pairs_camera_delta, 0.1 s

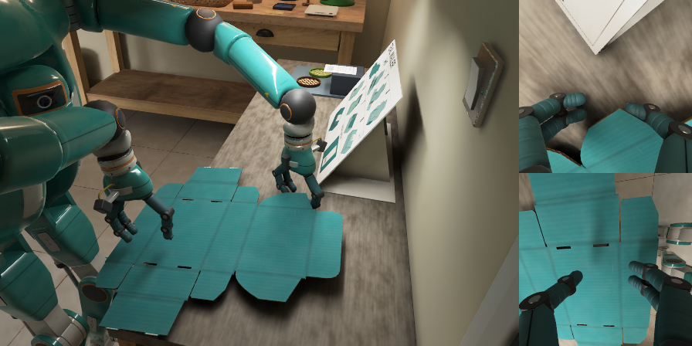R -215 114 765, 18 84 52, -95 2 30, 65, tips 0 -42 146, 12 41 147, -12 41 147. L 92 62 925, 6 83 55, 59 41 -69, 48, tips 0 33 130, 12 -32 130, -12 -32 131. Base. Camera 1383, 2 -82 -57

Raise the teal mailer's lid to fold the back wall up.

R: position x=+9 y=+27 z=-45 rotation rx=+1.0 ry=-2.9 rz=+3.4 grip=+2 thumb thumb_x=+0 thumb_y=-1 thumb_z=+0 index index_x=+0 index_y=+1 index_z=+0 middle middle_x=+0 middle_y=+1 middle_z=+0 | L: position x=+0 y=+0 z=+0 grip=+1 thumb thumb_x=+0 thumb_y=+1 thumb_z=+0 index index_x=+0 index_y=+0 index_z=+0 middle middle_x=+0 middle_y=+0 middle_z=-1
